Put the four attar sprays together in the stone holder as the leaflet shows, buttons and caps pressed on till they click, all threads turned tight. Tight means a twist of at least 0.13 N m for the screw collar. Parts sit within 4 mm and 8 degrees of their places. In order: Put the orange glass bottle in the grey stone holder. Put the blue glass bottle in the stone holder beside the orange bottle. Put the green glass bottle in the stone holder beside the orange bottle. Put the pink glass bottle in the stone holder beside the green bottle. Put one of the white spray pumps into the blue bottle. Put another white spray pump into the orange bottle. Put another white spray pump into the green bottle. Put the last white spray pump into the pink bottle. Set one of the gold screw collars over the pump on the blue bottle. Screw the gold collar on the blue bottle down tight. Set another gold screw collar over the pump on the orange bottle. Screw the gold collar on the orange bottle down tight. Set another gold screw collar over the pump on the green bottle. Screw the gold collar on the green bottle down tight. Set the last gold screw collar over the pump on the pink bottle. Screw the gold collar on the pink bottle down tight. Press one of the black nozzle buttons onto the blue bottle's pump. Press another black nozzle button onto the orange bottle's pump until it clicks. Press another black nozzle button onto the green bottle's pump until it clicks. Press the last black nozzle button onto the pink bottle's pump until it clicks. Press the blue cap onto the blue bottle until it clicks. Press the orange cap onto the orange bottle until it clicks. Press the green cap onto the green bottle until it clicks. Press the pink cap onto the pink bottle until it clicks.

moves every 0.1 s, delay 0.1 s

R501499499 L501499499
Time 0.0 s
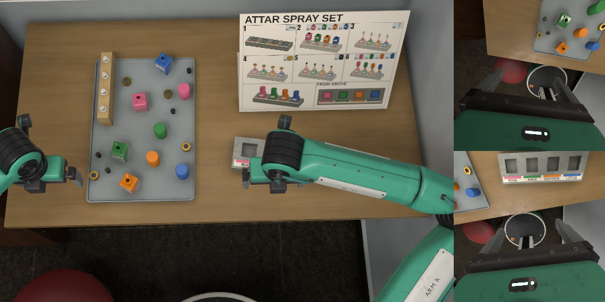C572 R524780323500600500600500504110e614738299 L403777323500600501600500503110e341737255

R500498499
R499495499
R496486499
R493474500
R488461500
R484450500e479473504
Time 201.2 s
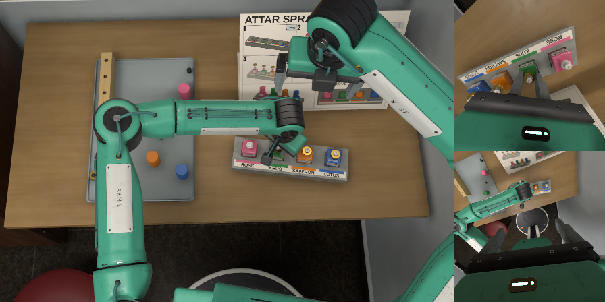C572 R535701343499600500600501491110e604684291 L534821359500600500429500571026e442753346

L500500499500523500500
L500499499500509500510
L500499499500502500510
hold
hold
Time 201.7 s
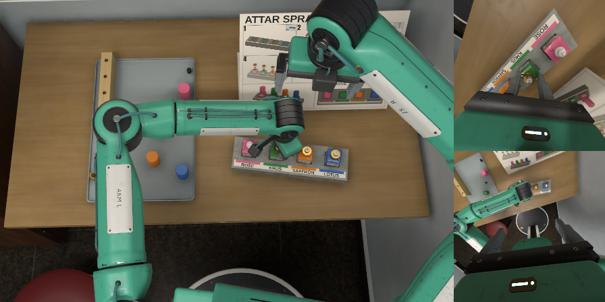C572 R535701343499600500600501491110e603684291 L534821358500600500452500588036e442754346

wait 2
L500496499500498500500
L499492499500496500500
L499482499501490500500
L498475499501483500507
L492474498500475500500e493483497
L484480497500468500500
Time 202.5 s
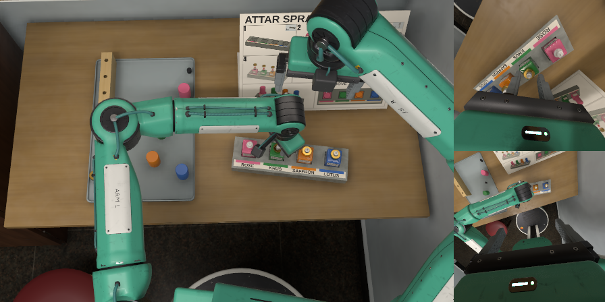C572 R535701343499600500600501491110e603684291 L534814358500600501440499580042e442750346

L471489496500463500500
L458496494500460500500
L446499493500459500500e450495487
L439499492500460500500e442494481
L435499491500460500500e439497476
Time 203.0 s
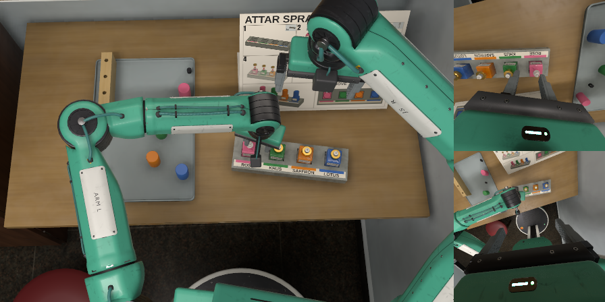C572 R535701344499600500600501491110e603684291 L516809356500600501403500525043e425745342

L434499491499459500500e440501472
L434499491499459500500e443503468
L434500491499460501500e443503463
L434500491500460501500e447503459
L434499491500459501500
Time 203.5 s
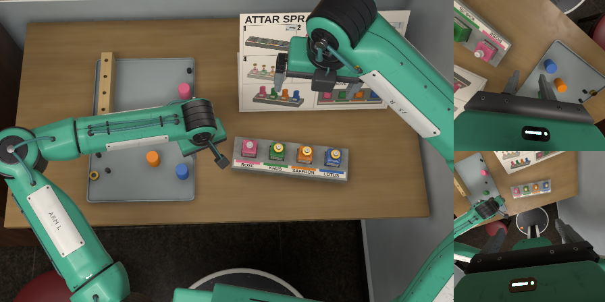C572 R535701343500600500600500491110e604684291 L482809352501600500411501454043e393745326

L434499491499460501500
L434499491499460501500
L434502492500462501500
L435505491500466501500e466513446
L436513491500473500500
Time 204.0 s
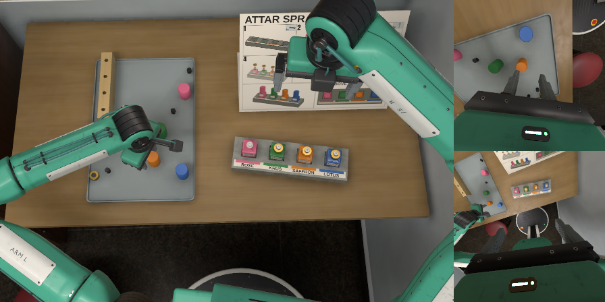C572 R535701343500600500600500491110e603684291 L447810348501600501465501406043e367751299

L438520492500480500500
L444528493499488501500
L455531494499494501500
L469529495500498501500
L481524496
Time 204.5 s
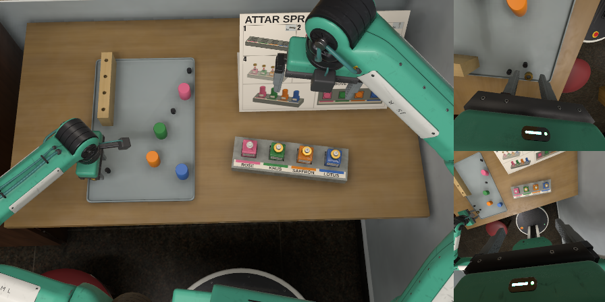C572 R535701343500600500600500491110e603684291 L416822344501600500497500400043e356760274

L491515498
L497508499
hold
hold
L501499499
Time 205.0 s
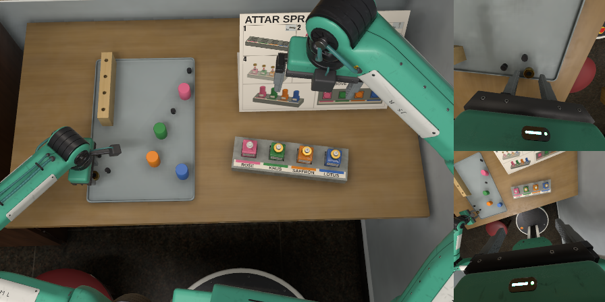C572 R535701343500600500600500491110e603684291 L411829344500600500497500400043e355762270

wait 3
L502498499
hold
L502499499
hold
L501499499
hold
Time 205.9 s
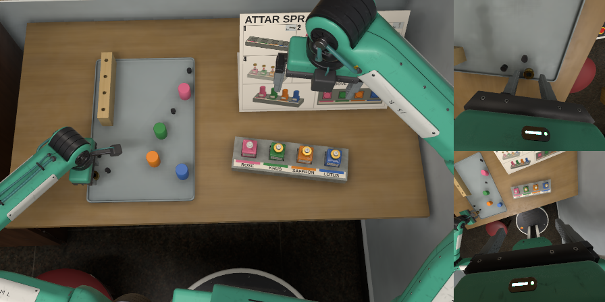C572 R535701343500600500600500491110e603684291 L411829344500600500497500400043e355762270

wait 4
L501505500
L501512500
L501515499
L501512499
L500506499
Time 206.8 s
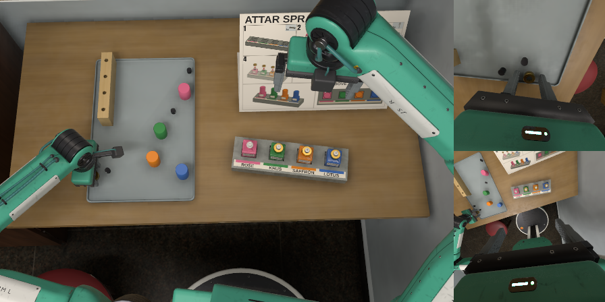C572 R535701343500600500600500491110e603684291 L411835344500600500497500400043e355762271

L501502499
L501499499
hold
L501498499500500501472
hold
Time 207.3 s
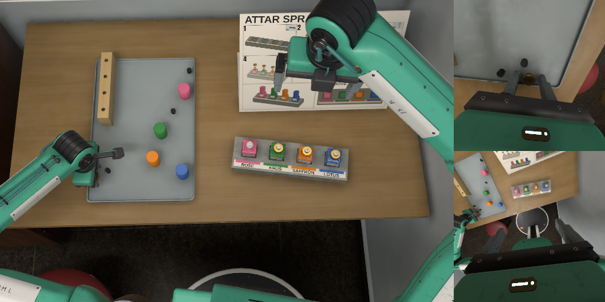C572 R535701343500600500600500491110e603684291 L411836344500600500497500400042e355762272

hold
L500499499
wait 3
L501496499
L503491500500498500500
L509481501500494500500
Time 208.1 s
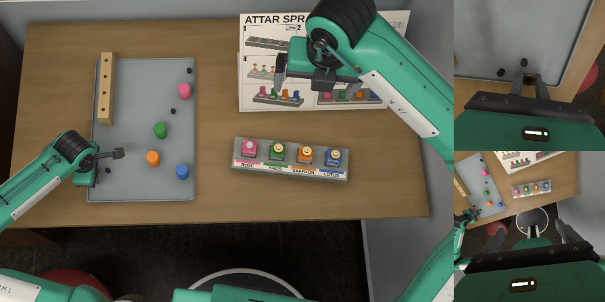C572 R535701343500600500600500491110e603684291 L411835344500600500498500400025e355762272

L515471502500489500500
L525463503500481500500e506488517
L535459505500474500500
L544460507500467500500
L550466508500462500500
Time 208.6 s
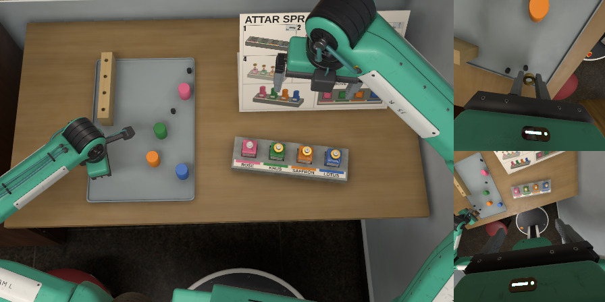C572 R535701343500600500600500491110e604684291 L423818346500600500530500405025e357758278

L552477508500460500500
L552487508500460500500e526482546
L552494508500459500500e530483546
L552497508501459500500e532485544
L552500508501459500500e534488542
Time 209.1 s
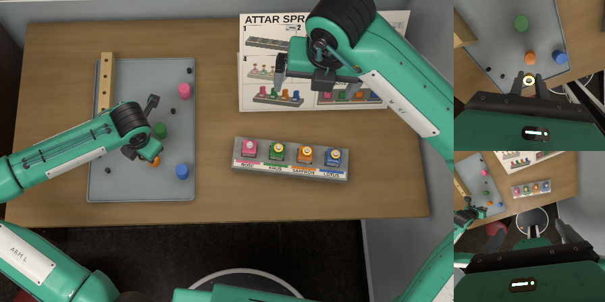C572 R535701343500600500600500491110e603684291 L453810351499600500590501456025e373747306

L552499507501460500500e536489540
L553499507500459499500e541489539
L553499508501459499500
L552499508501459500500
L552499508501460500500
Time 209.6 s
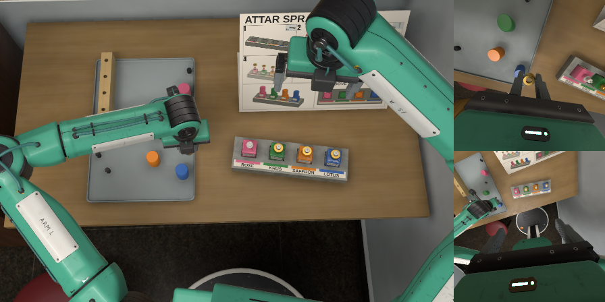C572 R535701343500600500600500491110e603684291 L478810355499600500598501521025e389742322

L552499508501460500500e547492528
L552499508501460499500e548491524
L549499507501462499500
L544499506501465500500
L535499505501472500500
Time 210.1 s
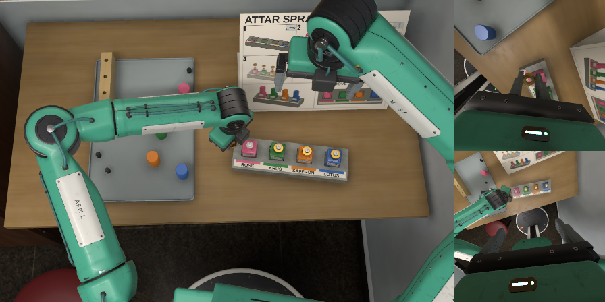C572 R535701343500600500600500491110e603684291 L505810360500600500560500580025e414738336

L526500503500480499500
L515502502500488499500
L506505500500494500500
L501505500
L500504499
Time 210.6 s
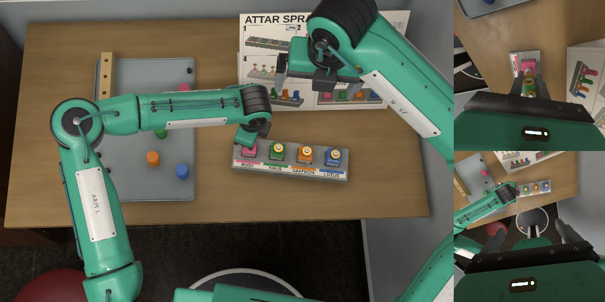C572 R535701343500600500600500491110e603684291 L514812361500600500537501593025e426738340

hold
L500500499
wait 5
L499500498
hold
hold
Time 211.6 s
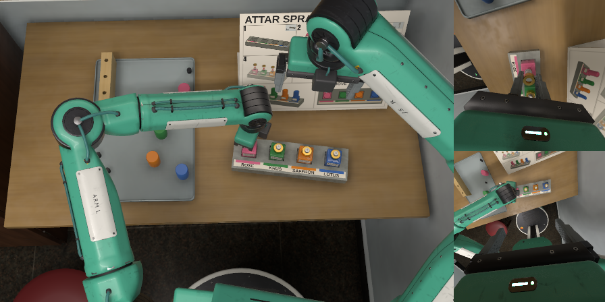C572 R535701343500600500600500491110e603684291 L514813361500600500537500593025e426739341

hold
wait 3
L500504499501500499500e500499500
L499510499e500503501
L499511499
L500511499
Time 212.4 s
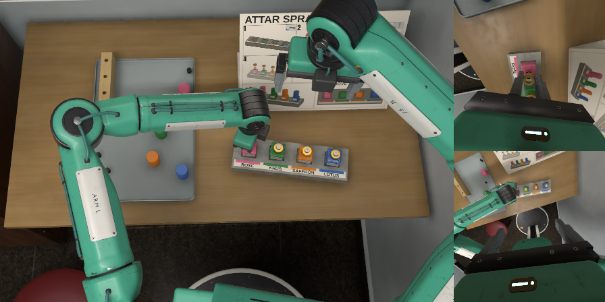C572 R535701343500600500600500491110e603684291 L514815361500600500537499593025e426739341

L500510500
L500508499
L500504499
hold
hold
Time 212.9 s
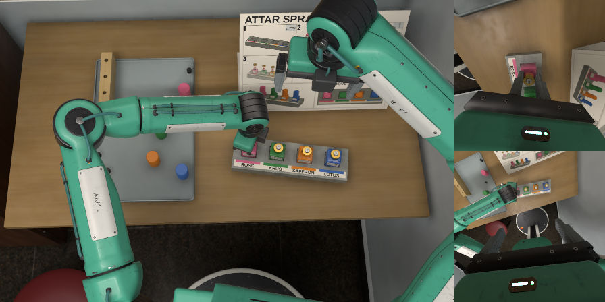C572 R535701343500600500600500491110e604684291 L514819361501600500537499593025e426741341

hold
L500502500500514500500
L501502501501530500500
L501502501501545500500e503507502
L502502501500555500500
L502502501500559500500e502508502
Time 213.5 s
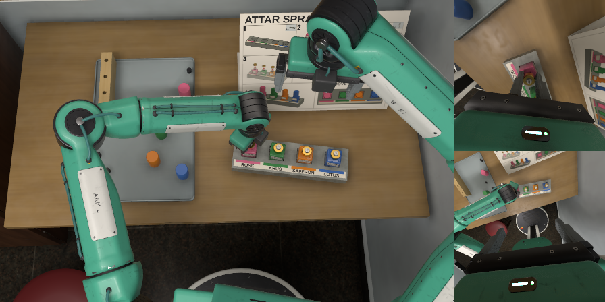C572 R535701343500600500600500491110e603684291 L514819362501600501569499573025e426743342

L503502500500560500500
L503502500501560500500
L503502499501561500500e503507502
L503502499500561500500
L503502498500561501500
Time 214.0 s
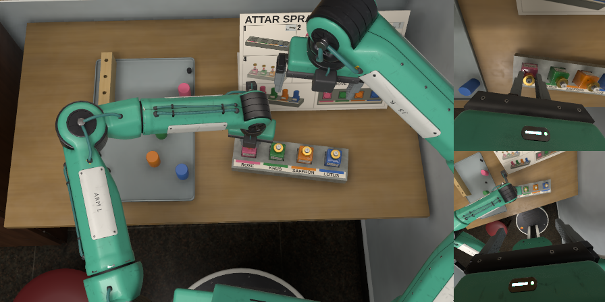C572 R535701343500600500600500491110e603684291 L515819362501600501596499474025e426746342

L502502498500561501500e503508502
L502502497500560500500
L501502497500560500500e501505501
L501502497501561500500
L500502497501561500500e499504500
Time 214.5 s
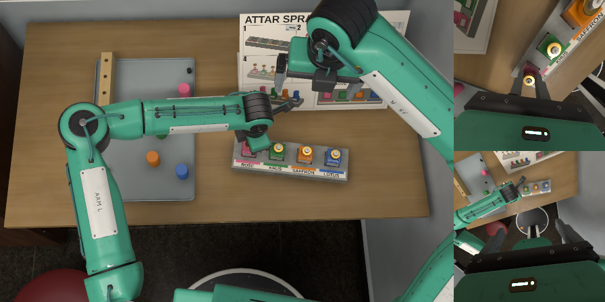C572 R535701343500600500600500491110e603684291 L516819361500600500521500402025e426749343

L500501497500560500500
L499501497500560500500
L499501497500560500500e497504500
L498501498500561500500
L498501498500561500500
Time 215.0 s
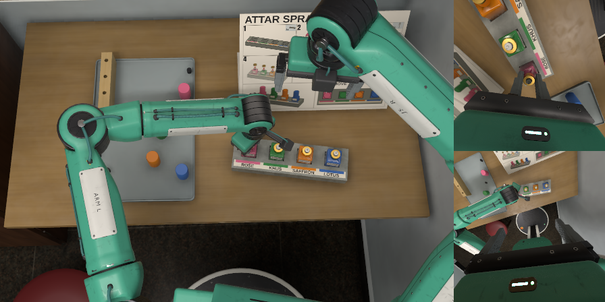C572 R535701343500600500600500491110e603684291 L516819360501600501423501436025e425751343

L498501499500561500500e498505500
L497501499500560500500
L497501500501560500500
L498501500501559500500e499504500
L498501501500551501500
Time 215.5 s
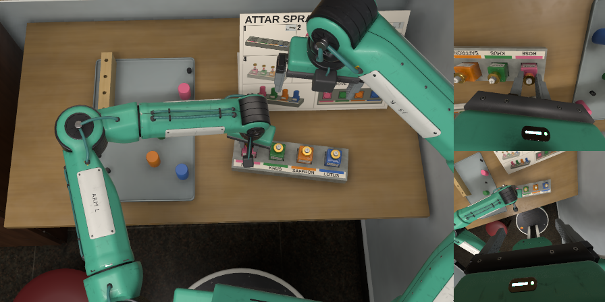C572 R535701343500600500600500491110e603684291 L515819360501600501408500539025e424753343

L499501501500540501500
L499501500500523500500
L500501500500509500510
L500501499
hold
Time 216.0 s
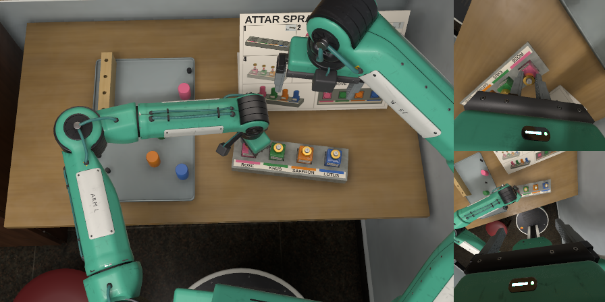C572 R535701343500600500600500491110e603684291 L514820360501600500445500583033e423754343

hold
hold
hold
hold
L501499500501485500500
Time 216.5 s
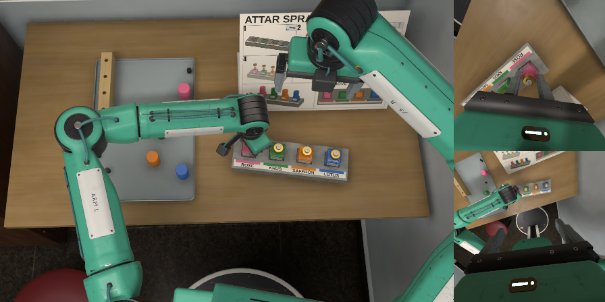C572 R535701343500600500600500491110e603684291 L514820360500600500445500583035e423754343

L502498501501469500500e504497501
L503498500500454499500
L502498500500445499500e502495500
L501499500500440500500
L501498500500439500500
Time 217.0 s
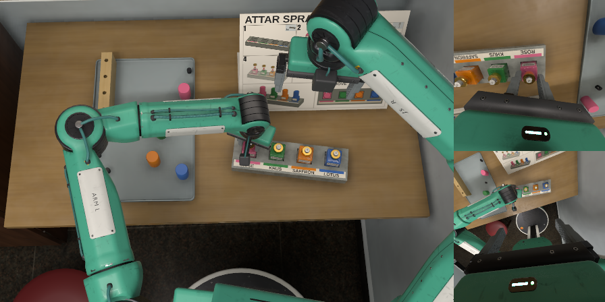C572 R535701343500600500600500491110e604684291 L515820361501600501404501527035e424753343

L501498499500439500500e501496500
L500499499500439500500
L500499499500439500500
L500500499500439499500e501497500
L500499499500440499500
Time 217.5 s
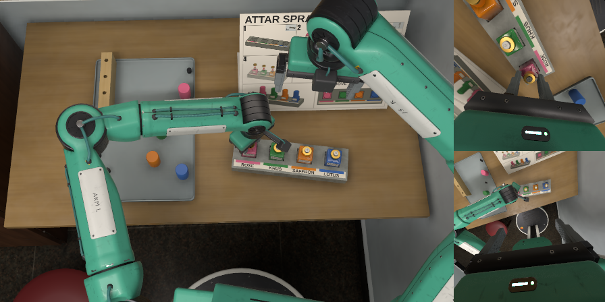C572 R535701343499600500600501491110e603684291 L515819361501600501434501425035e425751343

L500499499500440500500
L500499499500439500500e502496500
L500499499500439500500
L500499499500439500500e502495500
L500500499499440499500
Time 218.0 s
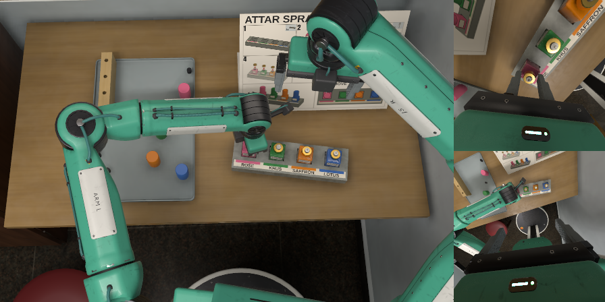C572 R535701343500600500600500491110e603684291 L515819361500600501538501407035e425748342

L500499499500440499500e503495500
L500499499500439500500
L500498499500439500500e504494500
L500499499500439500500
L500499499500439499500e501494499
